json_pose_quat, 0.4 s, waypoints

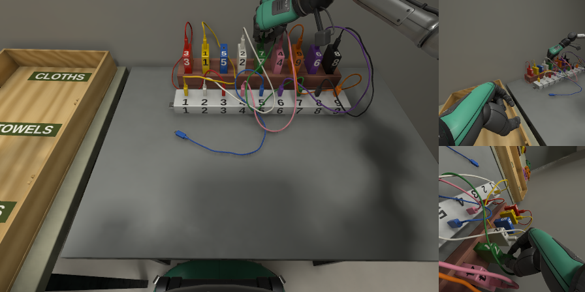R 717 -123 136, 54 1 -84, 2 100 2, 0, tips 16 37 124, 16 56 125, 7 45 63, -10 43 56, -22 41 51. L 341 399 193, 16 -55 -82, -96 11 -27, 13, tips 15 -28 124, 15 -67 125, 6 -44 74, -10 -40 66, -21 -39 59. Base. Head 0 48. Camera 139 1 461, 55 0 -83, 0 -100 0
{"right": {"position": [0.717, -0.123, 0.136], "rotation": [0.280, 0.013, 0.960, 0.007], "gripper": 0.000, "thumb": [0.016, 0.037, 0.124], "index": [0.016, 0.056, 0.125], "middle": [0.007, 0.045, 0.063], "ring": [-0.010, 0.043, 0.056], "little": [-0.022, 0.041, 0.051]}, "left": {"position": [0.341, 0.399, 0.193], "rotation": [0.118, 0.606, -0.736, 0.278], "gripper": 0.013, "thumb": [0.015, -0.028, 0.124], "index": [0.015, -0.067, 0.125], "middle": [0.006, -0.044, 0.074], "ring": [-0.010, -0.040, 0.066], "little": [-0.021, -0.039, 0.059]}, "base": [0.000, 0.000, 0.000], "head": [-0.001, 0.836]}

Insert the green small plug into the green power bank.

{"right": {"position": [0.717, -0.126, 0.125], "rotation": [0.277, 0.012, 0.961, 0.004], "thumb": [0.022, 0.067, 0.110], "index": [0.022, 0.026, 0.109], "middle": [0.007, 0.045, 0.064]}, "left": {"position": [0.342, 0.398, 0.193], "rotation": [0.118, 0.606, -0.736, 0.277], "thumb": [0.014, -0.027, 0.124], "index": [0.015, -0.066, 0.125], "ring": [-0.010, -0.040, 0.065]}, "base": [0.000, -0.001, 0.000], "head": [-0.003, 0.833]}
